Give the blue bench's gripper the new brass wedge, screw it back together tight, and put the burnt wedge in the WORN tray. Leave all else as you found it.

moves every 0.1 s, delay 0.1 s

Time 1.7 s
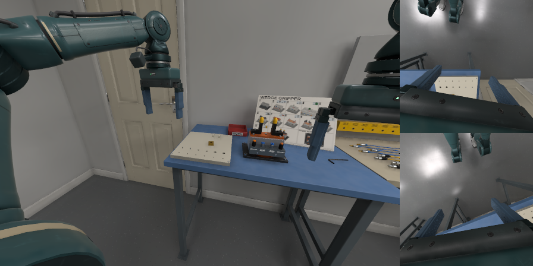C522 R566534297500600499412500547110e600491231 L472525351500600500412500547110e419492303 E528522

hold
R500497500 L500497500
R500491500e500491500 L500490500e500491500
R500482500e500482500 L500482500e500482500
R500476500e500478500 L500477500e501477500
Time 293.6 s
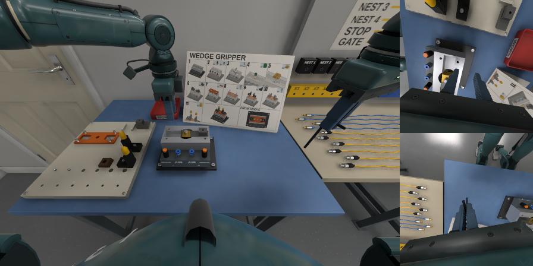C543 R568546305499600502406500465004e626521265 L471565344500600499501501600035e412502297 E500543

L442512529e475515495
L443516528e479516496
L448520526e483517498
L454525523e487518500
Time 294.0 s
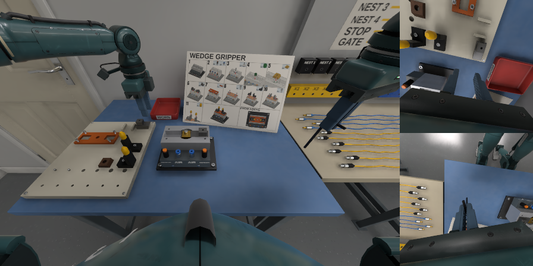C543 R568546305499600502407500465004e626521265 L446572356500600499501501600035e403509296 E500543

L467526517e492516501
L483524509e496512502
L495517503
hold
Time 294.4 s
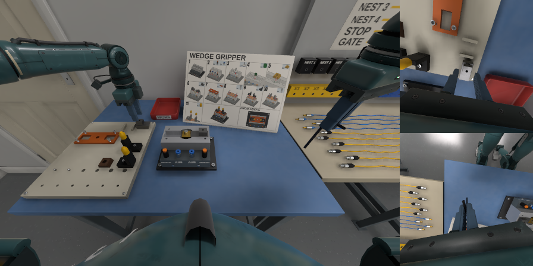C543 R568546305499600502406500465004e626521265 L437582361500600499501501600035e400515296 E500543

L500501500501499500500
hold
hold
L502506500
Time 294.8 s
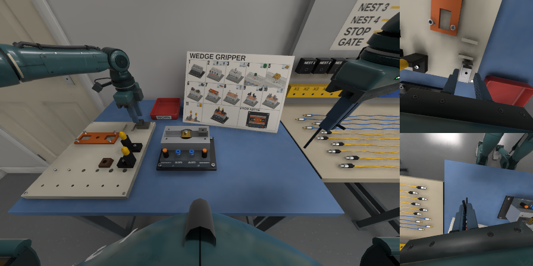C543 R568546305499600502406500465004e626521265 L437582361500600500501500600035e400515296 E500543

L502512500500499500500
L501514500
L500511500
L500506500
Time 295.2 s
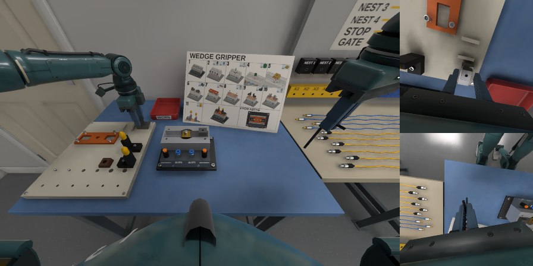C543 R568546305499600502406500465004e626521265 L437587361500600500500500600035e400517297 E500543

hold
hold
L500500500500500500465
hold
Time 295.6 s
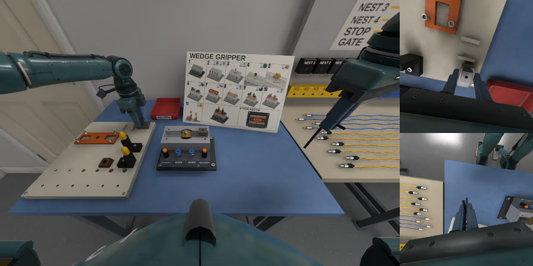C543 R568546305499600502406500465004e626521265 L437588361500600500500500600033e400518297 E500543

hold
hold
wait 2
L500499500
L500493500
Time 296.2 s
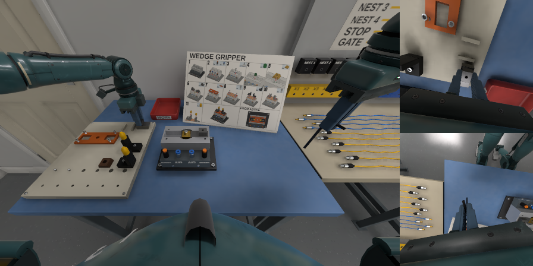C543 R568546305499600502406500465004e626521265 L437588361500600500500500600022e400518297 E500543

L500487500
L501488500
L500493500
hold
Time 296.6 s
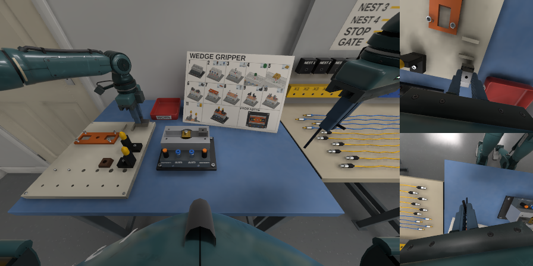C543 R568546305499600502406500465004e626521265 L437584361500600500500500600022e400516297 E500543

hold
L501490499
L504479497e502488497
L515468488e503481494
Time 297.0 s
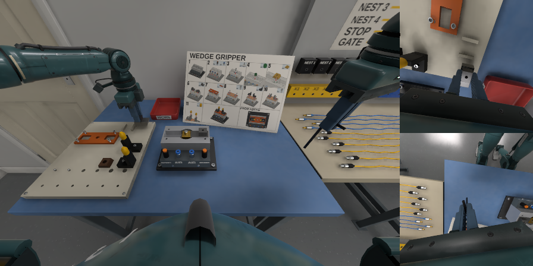C543 R569546305499600502406500465004e626521265 L438580360500600500500500600022e400514296 E500543

L527462477498501500500e504479493
L537464469e506479494
L543471464498500500500e509480496
L547479461497500499500e511483498
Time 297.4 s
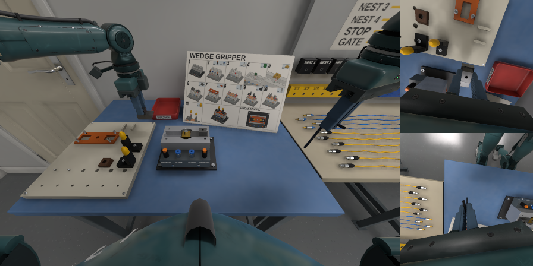C543 R568546305499600502406500465004e626521265 L453565348500600498500502600022e403505293 E500543

L548484461497501499500e515484500
L545489463497501500500e517486502
L541494467497500500500e517489503
L530501476e513494504
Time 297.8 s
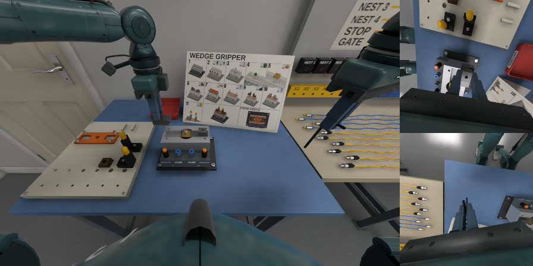C543 R568546305499600502406500465004e626521266 L472560332500600494501506600022e409499294 E500543

L518506486499500499500e507499503
L508507494e503502503
L502507498e501503502
L500507500e500503502
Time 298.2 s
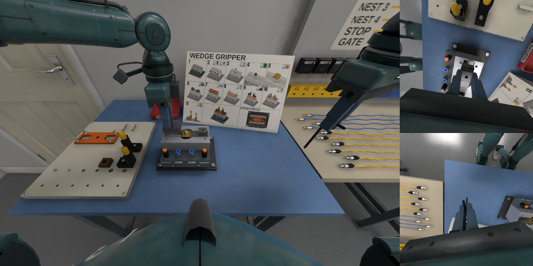C543 R569546305499600502406500465004e626521265 L477563328500600493501507600022e411499295 E500543

L500507500e500503502
L500504500e500501501
hold
hold
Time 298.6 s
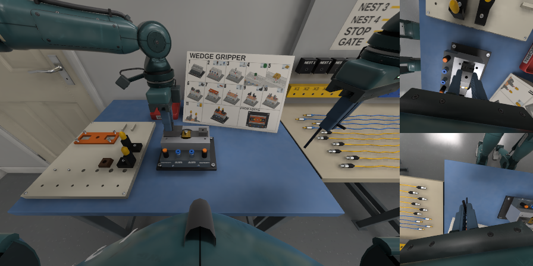C543 R568546305499600502406500465004e626521265 L477566328501600493501507600022e411500295 E500543

L499502500
L499504501
L499504502
L500501502
L500501502
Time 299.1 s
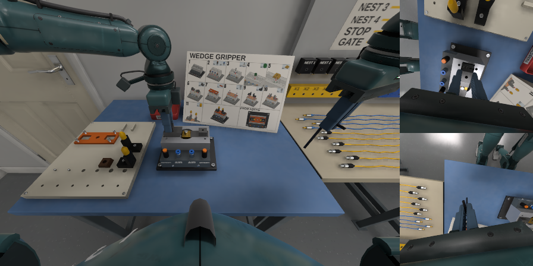C543 R568546305499600502406500465004e626521265 L476567329501600493501507600022e411501296 E500543

L500501502
L500501501502500500500
L500501500505500500500
L500502499505500500500
